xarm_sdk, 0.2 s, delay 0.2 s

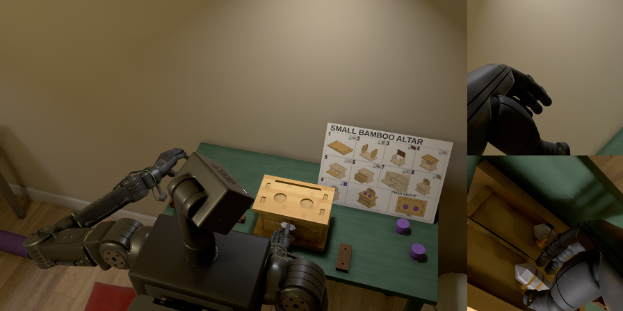R 454 -101 112, 99 -1 12, 12 13 -98, 27, tips 13 19 105, 18 59 105, 4 59 105, -11 59 102, -23 61 92. L 510 272 266, 66 -24 -71, -67 24 -70, 43, tips 12 -11 104, 18 -67 105, 3 -67 105, -10 -67 102, -24 -69 92. Base. Camera -415 -268 1342, 66 25 -70, 30 -95 -6
right.set_servo_cartesian([454.1, -101.4, 111.7, -83.0, 7.2, -89.6])
right.set_gripper_position(285)
right.move_thumb(12.8, 19.4, 104.7)
right.move_index(17.9, 59.1, 105.3)
right.move_middle(3.6, 59.1, 105.0)
right.move_ring(-10.9, 59.1, 102.2)
right.move_little(-23.1, 61.3, 91.7)
left.set_servo_cartesian([510.3, 272.3, 266.2, -135.3, -0.2, -109.8])
left.set_gripper_position(452)
left.move_thumb(12.3, -11.3, 104.0)
left.move_index(17.8, -66.8, 105.1)
left.move_middle(2.9, -66.6, 104.9)
left.move_ring(-10.4, -67.2, 102.0)
left.move_little(-23.5, -68.6, 91.9)
base.move(0.0, 0.0, 0.0)

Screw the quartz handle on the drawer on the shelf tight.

right.set_servo_cartesian([464.7, -100.9, 111.4, -83.0, 8.5, -89.6])
right.set_gripper_position(8)
right.move_thumb(12.8, 26.6, 104.7)
right.move_index(18.0, 51.6, 105.5)
right.move_middle(3.1, 52.2, 105.2)
right.move_ring(-10.9, 50.3, 102.2)
right.move_little(-23.1, 52.1, 91.7)
left.set_servo_cartesian([510.2, 272.3, 266.2, -135.3, -0.1, -109.8])
left.set_gripper_position(456)
left.move_thumb(12.5, -11.2, 104.0)
left.move_middle(2.9, -66.7, 104.8)
left.move_ring(-10.4, -67.3, 102.0)
left.move_little(-23.6, -68.8, 91.9)
base.move(-0.1, 0.1, 0.0)
